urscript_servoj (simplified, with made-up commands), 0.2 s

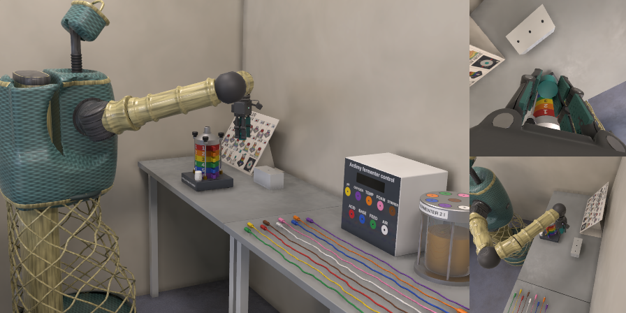R joints 113 43 73 105 -75 -85 112, 728 -159 245, 1 0 -100, -80 -60 -1, 32. Torso joints 571. Base. Camera -618 -2487 780, 48 85 -23, 87 -49 2
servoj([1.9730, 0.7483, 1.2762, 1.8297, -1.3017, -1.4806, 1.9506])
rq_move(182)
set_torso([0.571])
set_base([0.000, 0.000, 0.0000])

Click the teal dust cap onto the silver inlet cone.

servoj([2.0151, 0.7340, 1.2986, 1.8951, -1.2528, -1.4993, 2.0282])
rq_move(201)
set_torso([0.569])
set_base([0.000, 0.000, -0.0001])
